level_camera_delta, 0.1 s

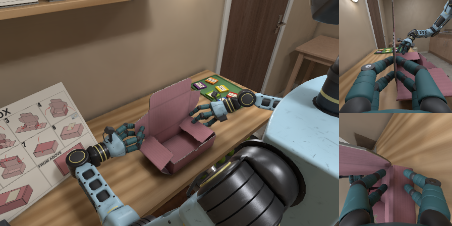R 116 593 720, -87 49 -3, 44 81 39, 34, tips 19 -27 131, 19 24 130, -19 27 131, -19 -26 131. L -99 528 574, 76 1 65, 65 11 -75, 0, tips 19 5 131, 19 -8 131, -19 -6 131, -19 7 130. Base. Camera 659, 0 61 79, 100 -1 0

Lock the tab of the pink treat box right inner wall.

R496505497517506489507t500498500i500504501m500504502r500497500 L500502501500500500500t500486493i500525486m500522487r500478488 B500500500
